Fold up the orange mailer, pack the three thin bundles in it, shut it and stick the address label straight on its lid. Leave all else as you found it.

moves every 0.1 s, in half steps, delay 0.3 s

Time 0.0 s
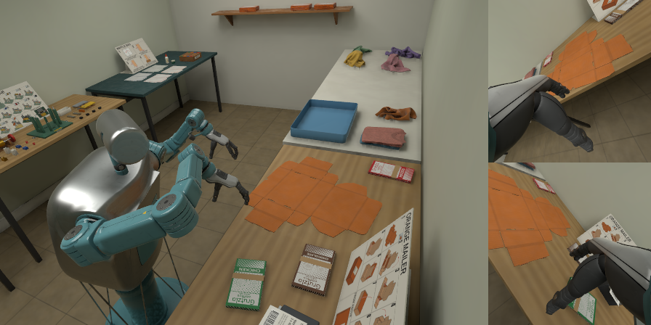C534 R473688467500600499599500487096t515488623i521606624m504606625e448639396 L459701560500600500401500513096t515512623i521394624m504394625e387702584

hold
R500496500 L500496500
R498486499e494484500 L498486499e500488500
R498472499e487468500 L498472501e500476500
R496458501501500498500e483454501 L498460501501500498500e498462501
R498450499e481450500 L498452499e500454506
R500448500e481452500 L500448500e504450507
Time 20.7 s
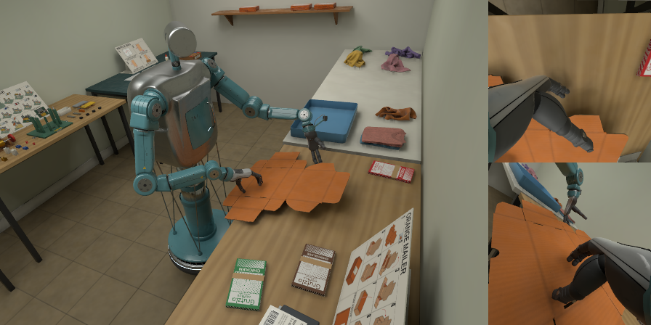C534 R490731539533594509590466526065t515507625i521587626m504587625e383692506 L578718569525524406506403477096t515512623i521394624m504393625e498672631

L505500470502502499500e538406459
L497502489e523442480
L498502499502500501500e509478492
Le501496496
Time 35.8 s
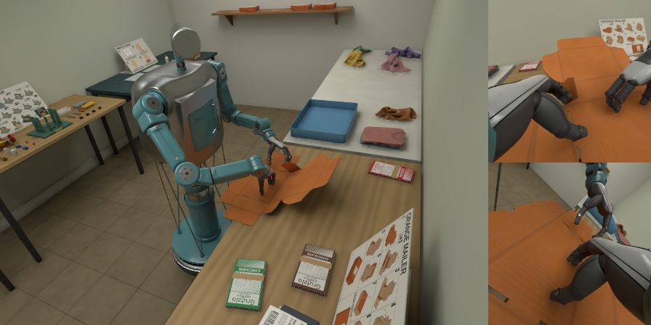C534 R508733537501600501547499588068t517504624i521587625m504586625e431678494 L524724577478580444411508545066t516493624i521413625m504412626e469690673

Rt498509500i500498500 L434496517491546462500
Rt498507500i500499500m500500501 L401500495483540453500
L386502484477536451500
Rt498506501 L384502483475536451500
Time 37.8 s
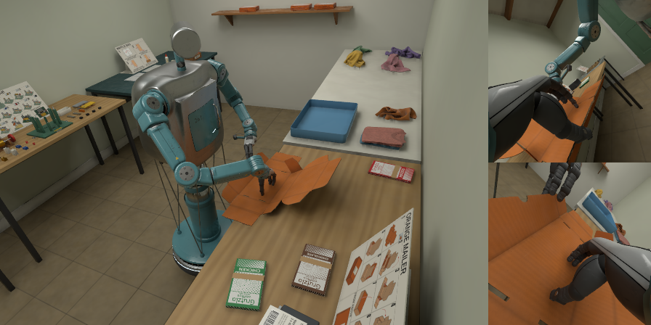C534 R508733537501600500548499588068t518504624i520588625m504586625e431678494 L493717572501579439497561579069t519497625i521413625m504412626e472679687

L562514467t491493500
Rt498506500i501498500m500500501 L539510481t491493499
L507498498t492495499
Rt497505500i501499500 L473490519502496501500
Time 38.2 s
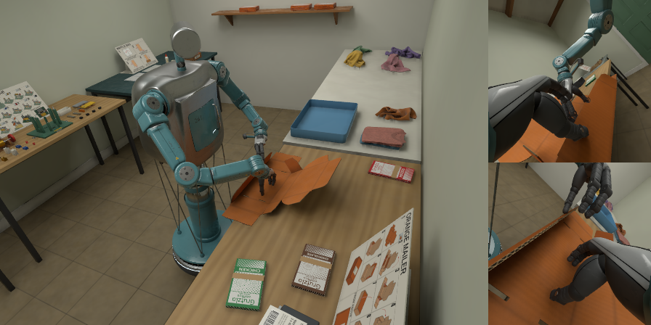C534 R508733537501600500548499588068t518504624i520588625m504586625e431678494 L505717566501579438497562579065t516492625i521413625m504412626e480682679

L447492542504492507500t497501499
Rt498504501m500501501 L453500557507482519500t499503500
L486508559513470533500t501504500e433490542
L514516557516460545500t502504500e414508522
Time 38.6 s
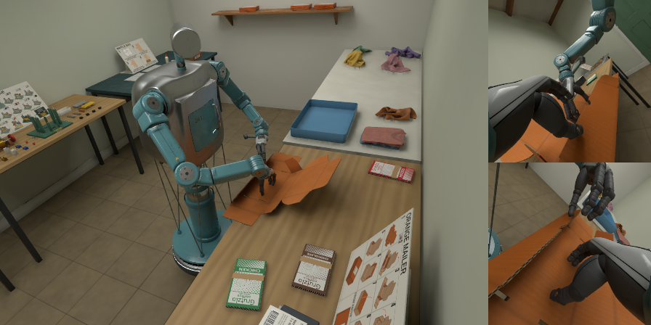C534 R508733537502600501547499588068t518504624i521588625m504586625e431678494 L500716570501580440493560580059t510487624i521413625m504412626e478679684

L527522561517456547500t503504500e408514507
L533528564514452542500t504503500
L536532567510444535500
L535538569508438523500t503501501
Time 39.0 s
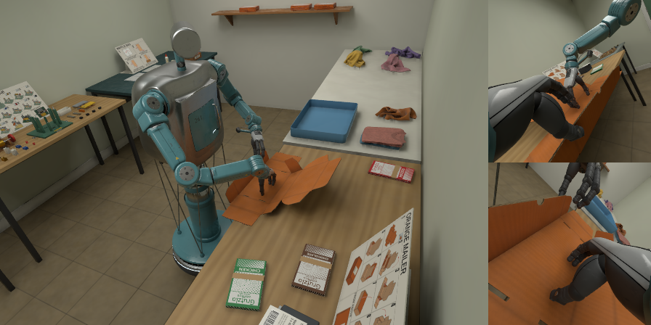C534 R508733537501600500547499588068t518504624i521588625m504586625e431678494 L500719583493585447457545578064t511492624i521413625m504412626e462679690

L537544572504436514500
L537548570502434507500t501500500
L537550570501432502500
L528538552502446501500e418514425
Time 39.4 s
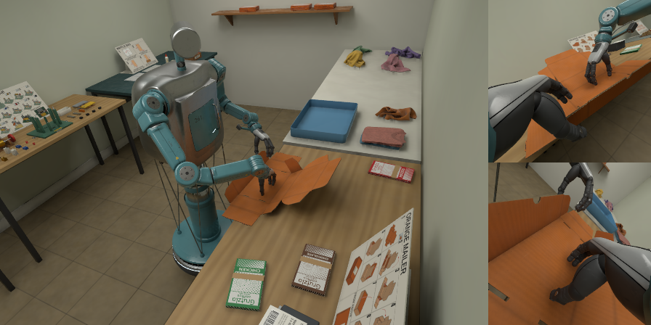C534 R508733537501600500547499588068t518504624i521588625m504586625e431678494 L509727600501586449418530548066t515494625i521413625m504412626e439682686

L513520525e464506462
Le490504486
Rt498505500 L503502497500498500500
hold
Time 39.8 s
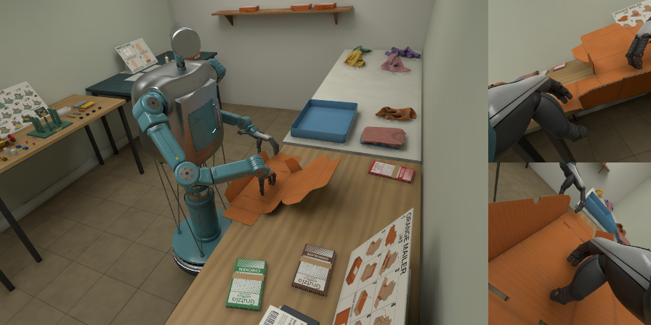C534 R508733537501600500547499588068t518504624i521588625m504586625e432678494 L513733609515586452407529522066t515493624i521413625m504412626e423685673

hold
L497494470491506503500t500494500i500506500m500506500e525498522
Rt498504501 L497488443480512511500t500488500i500511500m500511500
L519482437484510524500t500488500i500512500m500512500
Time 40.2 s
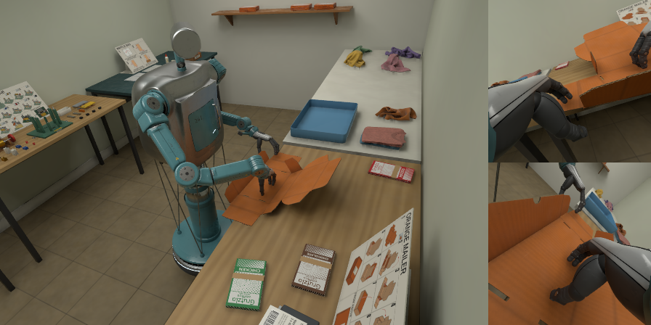C534 R508733537501600500547499588068t518504624i521588625m504586625e431678494 L513733609516586452407529521066t515493624i521413625m504412626e422685672

L544478444495506536500t500495500i500503500m500501499
Rt498504500 L548478439496508541500t501485498i499509499m500504499
Rt498505500m501501501 L533484433490514539500t500499500i500502500
Rt498507500i500498501m501500501 L510490426483530528500t502488498i500510498m500508499
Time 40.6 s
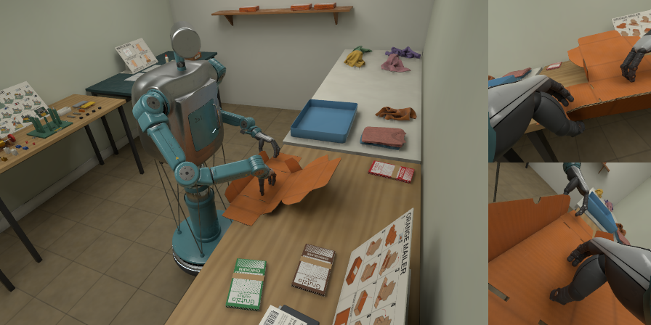C534 R508733537501600500547499588068t518504624i521588625m504586625e431678494 L516730597499582443404516525044t515483624i521424625m504423625e434690671

Rt498506500 L489496426480546517500t502480495i500515497m500511498
Ri500499500 L473502431486552510500t501503501i500498501m500500501e584500499
Rt498505500m500501500 L463506436493550504500t501510502i500493502m500497501
L450514451498534501500t500518504
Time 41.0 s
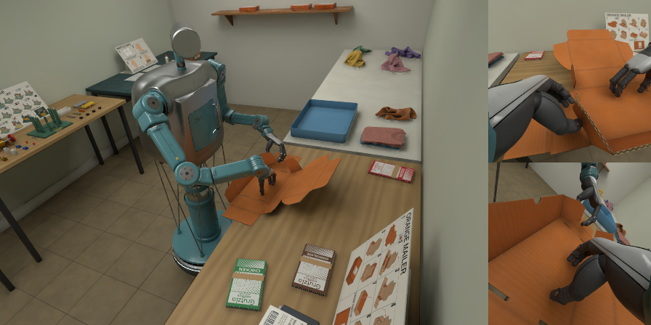C534 R508733537502600501547499588068t518504624i521588625m504586625e431678494 L517727582470573439410500544026t515472623i521433624m504429624e455694668

Rt498504501 L446520471500518500500t501514501i500496500
L462514486t501509501
L491504495
Ri501499501 L524494510500496500500
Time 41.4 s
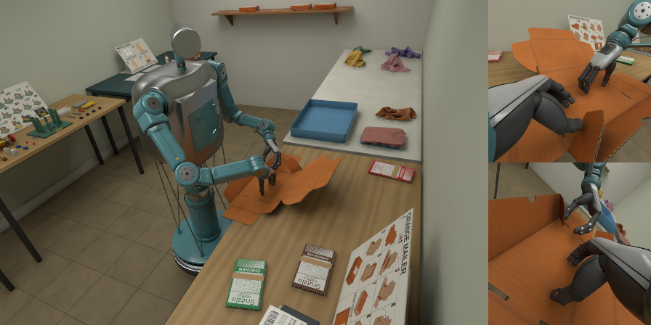C534 R508733537501600500547499588068t517504624i521588625m504586624e431678494 L507729572453571447425500566040t515482625i521427626m504426625e462694666

L551486524502490499500t500502500
L562486550512470495500
Rt498505500 L559490573519452491500t499498499
Rt498507500i500498500m500500501 L551494585522442488500t499495499e427500507
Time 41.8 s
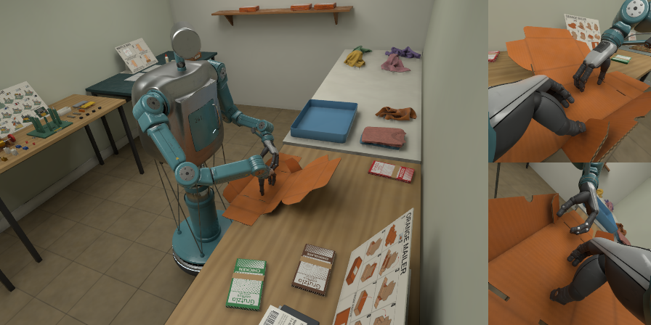C534 R508733537501600500547499588068t517504624i520588625m504586624e432678494 L510728574455572446423500564045t516486625i521426625m504426625e463694667

Rt498508500i500497500 L546496581522444488500
Rt498507500 L530500553515462492500t500496500
Rt498506500i501498500
Rt498505500
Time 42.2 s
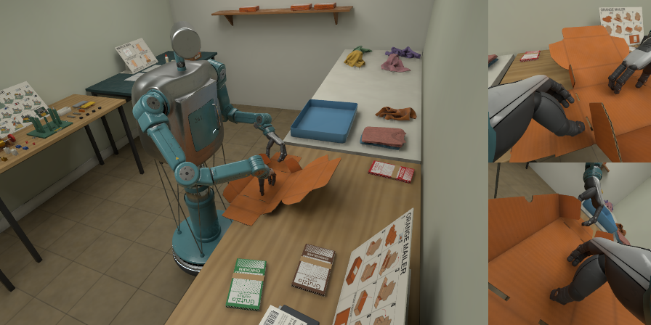C534 R508733537501600501547499588068t517504624i520588625m503586625e431678494 L523726592484583446404499528041t515482624i521426625m504426625e451693669

L502502499
Rt498505501i501499501
Rt498504501
L505502497
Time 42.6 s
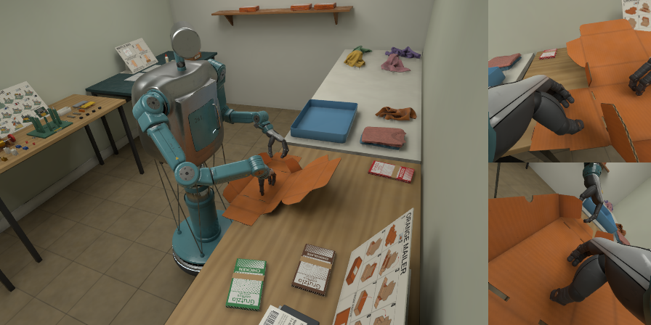C534 R508733537501600501547499588068t517504624i521588625m504586625e431678494 L524726593486583447403500525039t515480624i521426625m504426625e449694668

hold
Rt498506500i501498500
Rt498508500i500497500m501500500 L502504499
hold
hold
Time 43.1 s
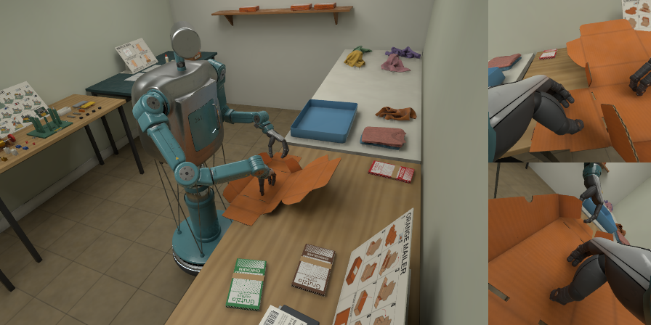C534 R508733537501600501547499588068t517504624i521587626m504586625e431678494 L524726593486583447403500525039t515480624i521426625m504426625e449694667

Rt498506500i501498500 L533494489525512501500
R489534496 L563488479547524502500
R490532497t498504500i501499500 L579484474558528503500
Rm500500501 L576486477558528503500
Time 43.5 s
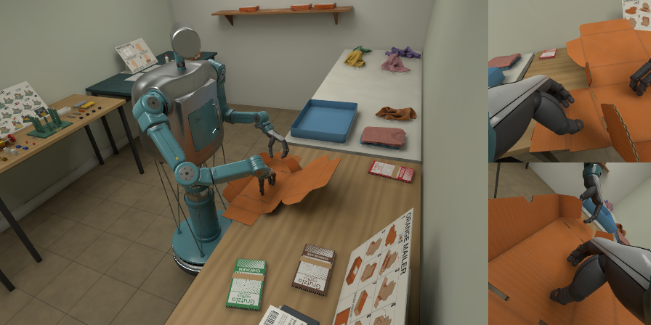C534 R508733537501600501547499588068t517504624i520588625m504586625e431678494 L524727593485584448403499526039t515480624i521426625m504426625e453694666

R489530496t498504501 L576488477558528503500
R490528497 L572496478554528502500
Rm500501501 L553518485539520502500
R490526497 L528540492523510501500
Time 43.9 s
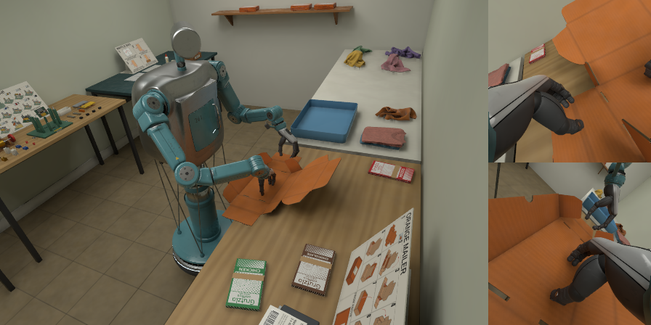C534 R508733537501600501547499588068t517504624i520588625m504586625e431678494 L541724589477597496412481543039t515480624i521426625m504426625e485691654

L507546496
R490524497t498504500 L496538499
R490522497t498505500i500498500m500500501 L482524503
L470510508
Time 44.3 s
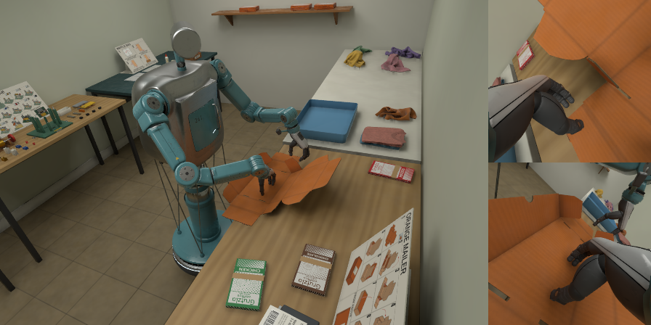C534 R508733537501600500547499588068t517504624i521588625m504586625e431678494 L549730588476596518416471547039t515480624i521426625m504426625e494687646

L462506514500494500500
L464506521501488502500
Rt499504500 L469508520501486502500
Rt499503500i500501500 L474506515501490502500
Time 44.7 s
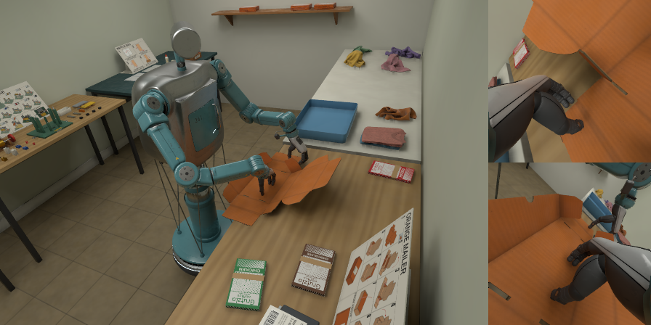C534 R508733537501600501547499588067t516505624i521587625m504587625e431678494 L544732589478596516415473545040t515480624i521425625m504425625e490689649

R495524494 L487496509m500503500
R497526495 L499482504m500504500
R497530495 L510458501i500503500m500505499
R495534494m499500501 L515444498m500506499
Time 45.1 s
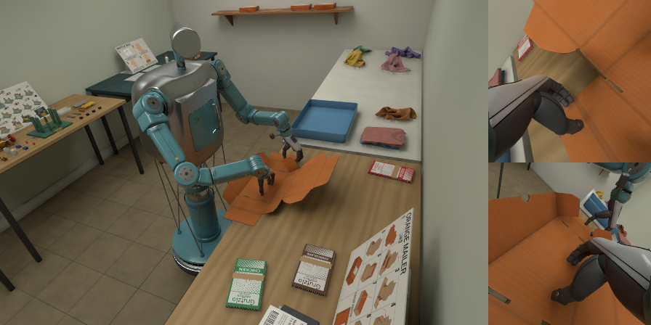C534 R507733537501600501546499589067t515504624i521587625m505587625e431678494 L539731592476596515412472539042t515480624i521424625m504422626e486691652

R495536494 L511460497i500501500m500502500
L507486498i500499500m500499500
hold
hold
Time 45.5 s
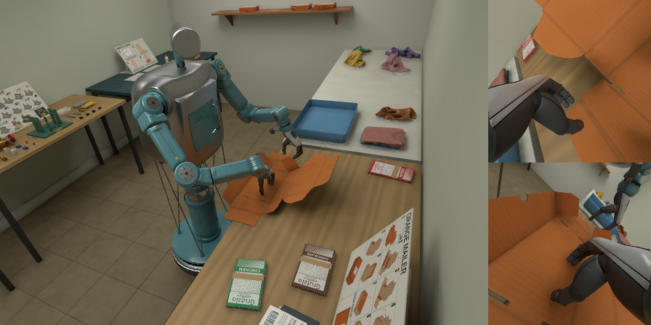C534 R507733537501600501546499589068t516504624i521586625m505586625e431678494 L541723592476596515412472539038t515480624i521427625m504427625e490689650

hold
hold
hold
L503502497
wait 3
L485506529475488501500
